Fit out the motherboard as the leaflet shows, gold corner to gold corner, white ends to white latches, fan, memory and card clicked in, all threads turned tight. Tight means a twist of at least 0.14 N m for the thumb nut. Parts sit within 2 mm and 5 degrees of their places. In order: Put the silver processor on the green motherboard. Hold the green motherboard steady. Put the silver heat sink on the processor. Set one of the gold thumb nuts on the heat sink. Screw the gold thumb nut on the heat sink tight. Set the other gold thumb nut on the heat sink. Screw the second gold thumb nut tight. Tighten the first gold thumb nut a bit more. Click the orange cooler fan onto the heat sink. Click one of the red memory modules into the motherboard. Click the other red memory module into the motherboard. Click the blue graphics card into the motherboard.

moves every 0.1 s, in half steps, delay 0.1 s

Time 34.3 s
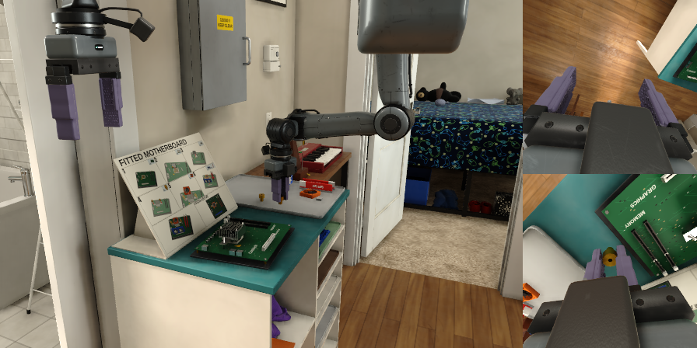C517 R513612554500600500436500423021e590547541 L443529401500600500522500598094e499441358

R438500427498428499500e445504514
R440498426497430501500e439500512
R438498425499430502500e437500511
R440500426500430500500e427496510
R438500425498430499500e424492507
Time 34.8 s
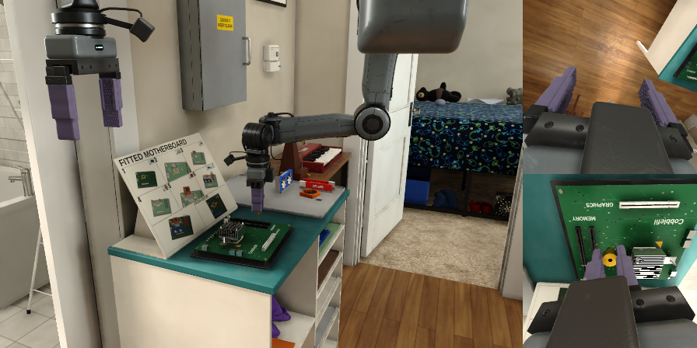C517 R496612534500600501500501400021e572548544 L444529401500600500522500598094e499441358

R436498426497428501500e421488504
R440502426497430501500e417484509
R445508431500436500500e413476514
R455516445500448500500e423472517
R471524465498466499500e443476519
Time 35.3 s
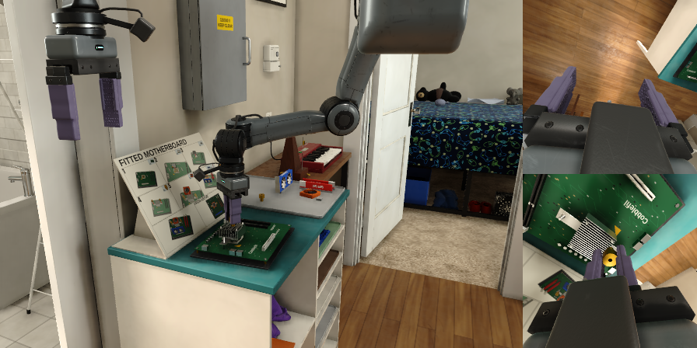C517 R481613515500600500557500418021e554544546 L443529401500600500522500598094e499441358

R487524483497484501500
R496512494499494502500
R501502498
hold
hold
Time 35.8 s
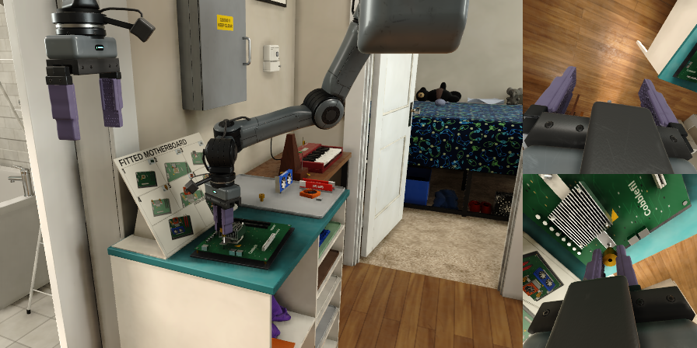C517 R477617510500600500570500429021e545540549 L443529401500600500522500598094e499441358

hold
R500506500
R500512500
R499514502
R499510502
R500506500
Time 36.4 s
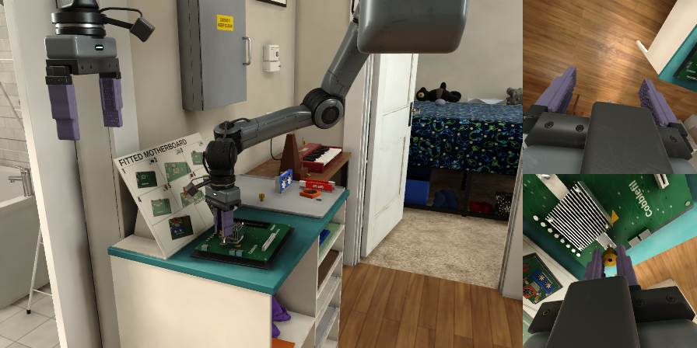C517 R477620510500600500570500429021e545540550 L443529401500600500522500598094e499441358

hold
hold
hold
R500504500
R500508500
R500508500
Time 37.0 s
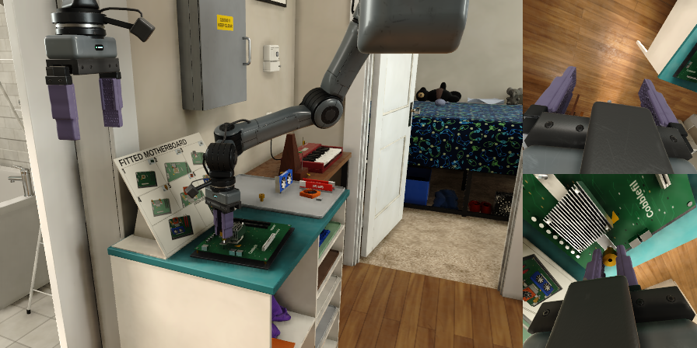C517 R477621510500600500570500429021e544540550 L443529401500600500522500598094e499441358

R500508500498506499500
R500506500498530499500
R500504500500558500500
R500504500500586500500
R500504500500606500500e542520468
